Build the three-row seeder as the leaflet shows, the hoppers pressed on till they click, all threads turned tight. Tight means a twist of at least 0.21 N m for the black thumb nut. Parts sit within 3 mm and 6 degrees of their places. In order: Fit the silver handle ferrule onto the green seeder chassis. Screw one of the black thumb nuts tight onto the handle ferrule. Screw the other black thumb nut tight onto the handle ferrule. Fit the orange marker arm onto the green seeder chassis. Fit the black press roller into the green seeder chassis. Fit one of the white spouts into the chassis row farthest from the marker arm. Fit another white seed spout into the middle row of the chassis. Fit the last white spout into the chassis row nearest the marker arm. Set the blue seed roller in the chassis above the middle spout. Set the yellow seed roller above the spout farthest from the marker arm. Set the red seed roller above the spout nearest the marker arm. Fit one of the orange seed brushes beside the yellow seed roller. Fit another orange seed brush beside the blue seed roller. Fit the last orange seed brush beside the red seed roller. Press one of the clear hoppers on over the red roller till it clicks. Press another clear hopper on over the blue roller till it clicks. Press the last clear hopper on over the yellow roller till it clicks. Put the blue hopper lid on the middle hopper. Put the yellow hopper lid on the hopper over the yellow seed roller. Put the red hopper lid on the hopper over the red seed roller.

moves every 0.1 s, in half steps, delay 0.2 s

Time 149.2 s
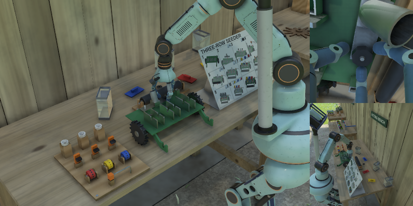C533 R504741632501600500456500590040t500472647i524514647m476514646e569624624

Rt500506500i495497500m504497500
Rt500512500i489494500m509494500
Rt500512500i489494500m510494500
Rt500500499i498499499m502499500
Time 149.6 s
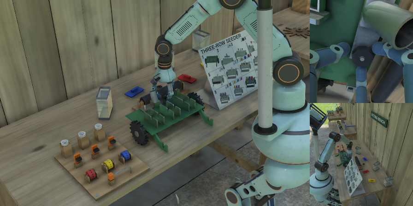C533 R504741632501600500456500590031t500477647i521511647m479512646e569624624

Rt500506495i489494493m508496495
Rt500515491i480488486m518490488
Rt500514493i480489488m517490490
Rt500514494
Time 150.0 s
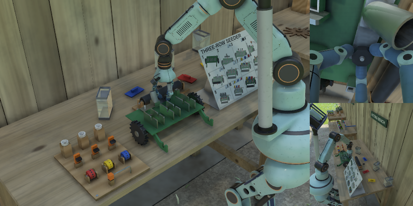C533 R504741632501600500456500590025t500480645i519510646m482510646e569624624

R502496501500504500500t500512495i483491491m515492492
R502498501500534500500t500514494i480490489m517490490
R502498501500568500500t500516492i477488487m520489488
R500496500500584500500t500518491i474489484m521486486
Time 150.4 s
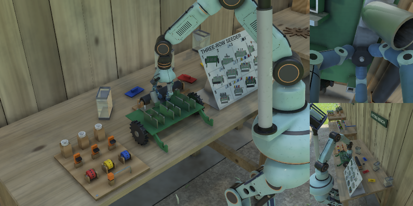C533 R504741633501600500472500596025t500480645i520507646m484512645e569624624

R500496500500588500500i471493484m518483486
R500496500500586500500i469497484m515480487
R499496502500580500500i468501484m512476487
R499496502502552501500i467503485m509472488
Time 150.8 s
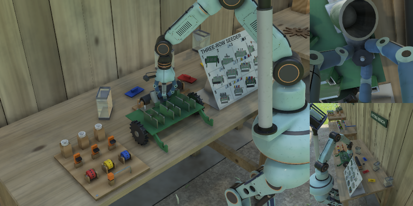C533 R504741632502600500528500596026t500481645i523501645m491518644e569624624

Rt501518491i470505487m508469487
R506496499500504500500t501518490i472508488m508467486
Ri472509489m507466486
Rt501519490i472510489m507465486
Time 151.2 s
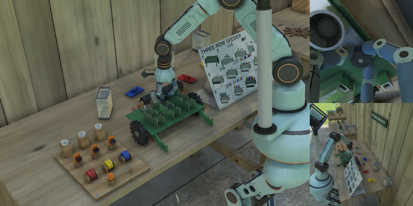C533 R503742633501600500549500587023t500481645i518499644m491519644e569624624

Rt501515493i478506492m506473490
Rt500505498i494500498m503491497
Rt500499500i501500500m499500500
Rt500497500i502501500m497501500
Rt500496500i503503500m495502500
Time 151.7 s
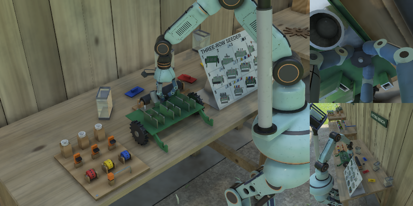C533 R503741633501600500549500587026t500479646i520499644m491520644e569624624

Rt500488500i509513501m484502501
Ri511515501m484499502
Ri507515501m487497502
Ri502507501
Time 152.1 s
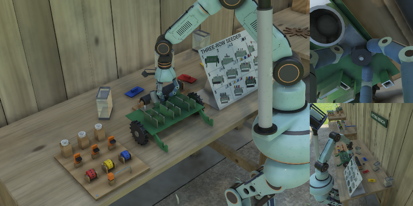C533 R504741633501600500549500587049t500467646i530512646m475520645e569624624

Rt500500501i499503501m497498501
R500500500500494500500t500500501
R500500500500464500500
R500496500500436500500i499500500
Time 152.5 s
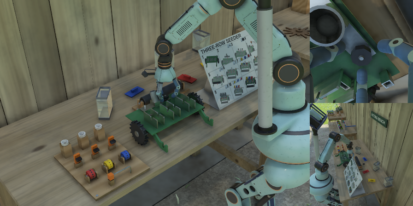C533 R504741633501600500545500590052t500466647i530517647m471517647e569624624

R500474500500452500500
R498454506
R496456537500500500500
R491470572500504500500
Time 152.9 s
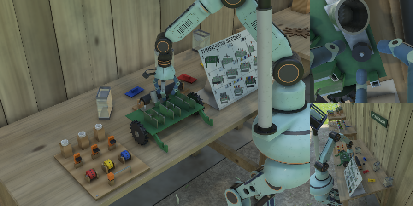C533 R504736633501600500519500598052t500466647i530517647m471517647e572622624

R487500601500508500500
R487526618500508500500
R485538624502508501500
R485542624502508501500
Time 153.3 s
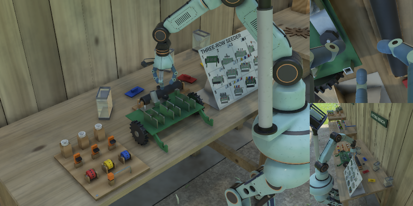C533 R502735653501600499523500597052t500466647i530517647m471517647e570625632

R486550623502508501500
R487554616502508501500
R489552595502508501500
R493544569
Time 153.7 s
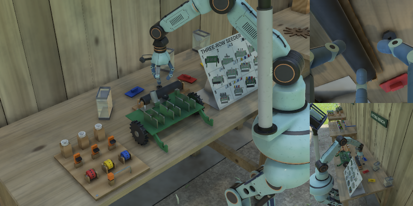C533 R498745680501600499529501596052t500466647i530517647m471517647e564639646

R496526537502502501500
R499508512
hold
hold
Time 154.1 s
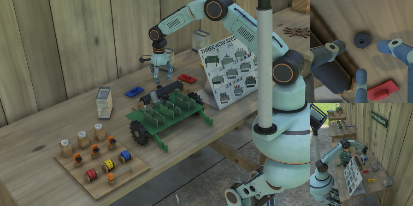C533 R497751690500600499531501595052t500466647i530517647m471517647e561646651

R497526498
R496552495502500501500
R498558496
R498548499
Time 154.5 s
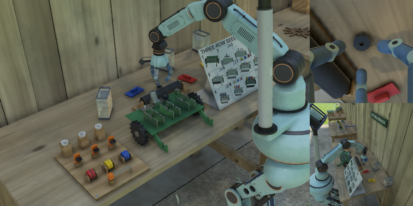C533 R497757689500600500531500595052t500466647i530517647m471517647e560648651

R500528500
hold
hold
hold
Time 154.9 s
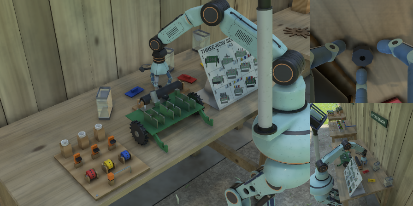C533 R497763689500600500531500595052t500466647i530517647m471517647e558652652

hold
Rt500506500i495497500m505497500
Rt500512500i490494500m510494500
Rt500512500i490494500m510493500
Rt500513500i489494500m511493500
Rt500511500i489494500m510494500
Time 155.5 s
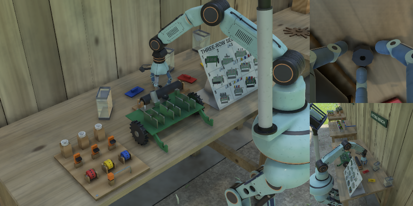C533 R497763689500600500531500595038t500474647i524514647m477514647e558651652

Rt500502498i497498498m503499498
R500502500t500504496i493494495m507496495
Rt500507495i490492493m510495493
Ri490493494m509495495
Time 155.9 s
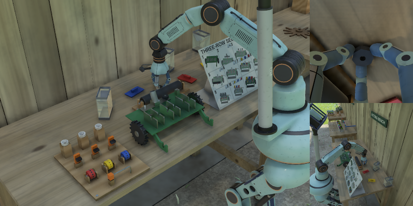C533 R497763689500600500531500595027t500480647i519512648m482510647e558651652

Ri490494495m508496496
hold
hold
R500472497500498500500
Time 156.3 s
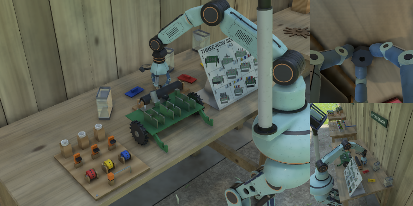C533 R497763689500600500531500595025t500480646i519511646m483509646e558652652

R497444490500492500500
R490428459500466500500
R484424425500440497500
R482428408500424497500
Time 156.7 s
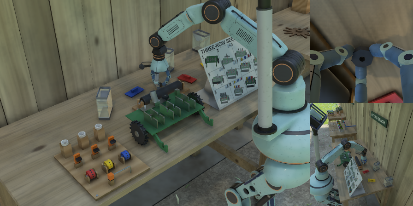C533 R496753685500600500520500598025t500480646i519511646m483509646e560645649

R481436403498418499500
R479442402497416498500
R479446402497416498500
R479448402497416498500
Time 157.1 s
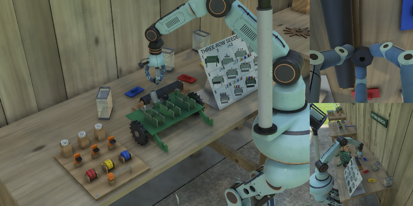C533 R492740667500600500468500595025t500480646i519511646m483509646e562635638

R479448402497416500500
R481450403497418500500
R479452402496418499500
R478460403496418499500
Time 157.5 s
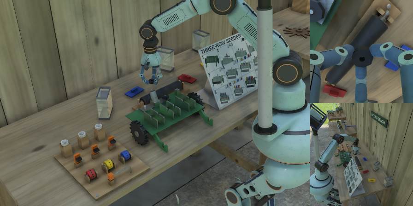C533 R487727642502600499413502549025t500480646i519511646m483509646e564629627

R479472405496418499500
R481506406494420501500
R482540408496424502500
R489566443497450500500i490493495m508497497
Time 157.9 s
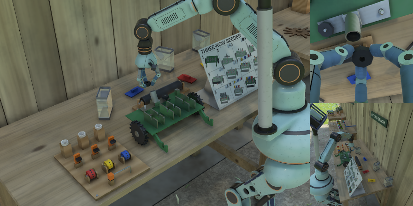C533 R483721624503600498400503496025t500480646i519511646m483509646e561629619

R495570477497478500500
R499544494
R500516500
hold
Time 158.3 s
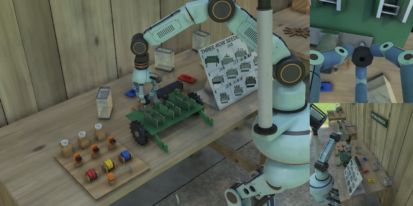C533 R481734613504600497406502465026t500480646i519511646m483510646e556634616

hold
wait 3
R502498501
hold
hold
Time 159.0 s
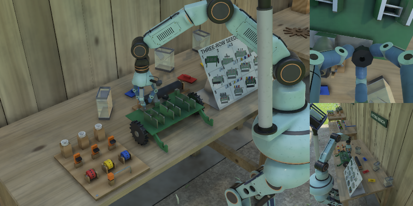C533 R481735613503600496406502465026t500480646i519511646m483510646e556634616

hold
R499504502502500501500
R498506503503502502500
R498506503
R499508502
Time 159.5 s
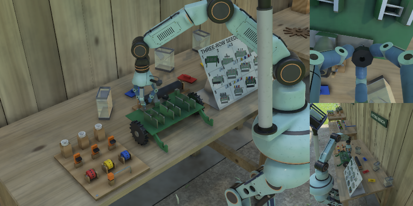C533 R481735614503600497406502465026t500480646i519511646m483510646e556634616

R500520500
R500530500500506500500
R500522500500536500500
R500508500500568500500
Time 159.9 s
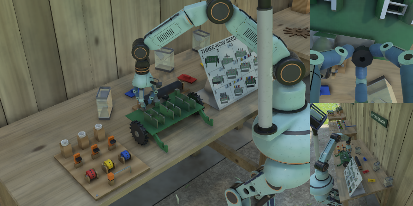C533 R481740614502600498405502468026t500480646i519511646m483510646e555636616

R503500500500582500500
R501502498500586500500
R500502500500584500500
R500500500500580500500
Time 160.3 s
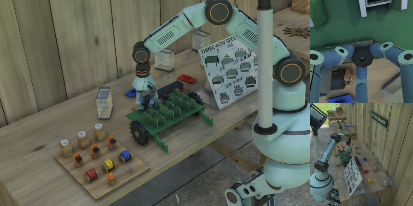C533 R481740614501600497401501516025t500480646i520510646m483510646e556635616

R500500500500550500500
hold
R500500500500502500500
hold
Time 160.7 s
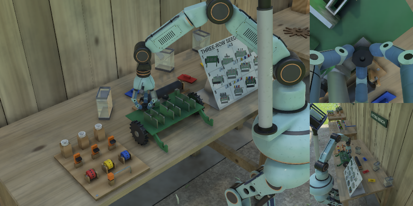C533 R481740614500600498419501559025t500480646i520510646m483510646e556635616

Rt500506497i492495496m505497498
Rt500502499i497498499m502499499
Rt500499500i501500500m499501500
Rt500497500i503501500m497502500
Rt500495500i504502500m496503500
Rt500482500i515509500m485508500
Ri513509500m485508500
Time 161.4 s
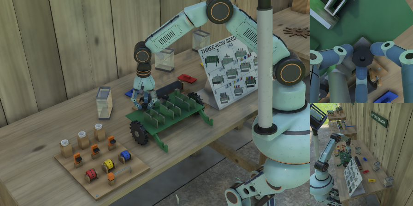C533 R481740614500600498419501559032t500476646i522511646m480512646e556635616

Ri509507500m488506500
hold
hold
hold
